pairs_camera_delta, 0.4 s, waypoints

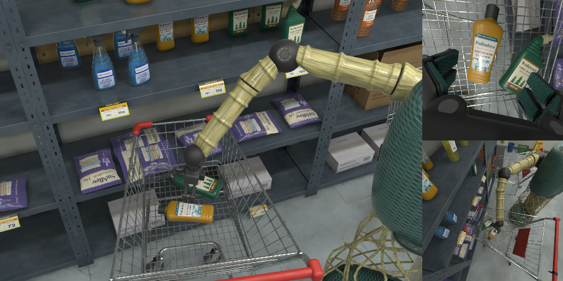R -83 193 1905, -10 59 80, 14 -79 60, 111. Camera 1677, 1 -72 -69

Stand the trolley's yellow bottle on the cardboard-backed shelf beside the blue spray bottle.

position x=+5 y=+44 z=+28 rotation rx=-2.4 ry=+1.9 rz=-4.1 grip=+1
